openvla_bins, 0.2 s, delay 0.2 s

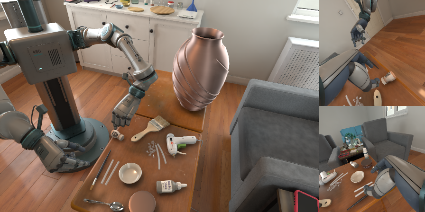R -244 162 606, 62 29 73, 48 59 -65, 23, tips 15 18 122, 15 77 123, 6 36 87, -9 31 78, -18 32 70. L -158 70 759, -21 74 64, 51 -47 72, 18, tips 15 -21 122, 15 -74 123, 7 -36 87, -9 -32 78, -18 -32 70. Camera 661, 5 -75 -65

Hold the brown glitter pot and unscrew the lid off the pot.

128 128 128 128 128 128 65 128 128 128 128 128 128 128 128 128 128 128 128 128 128 128 127 143 140 128 128 128 14 129 124 127 129 132 127 128 128 127 128 128 128 128 128 128
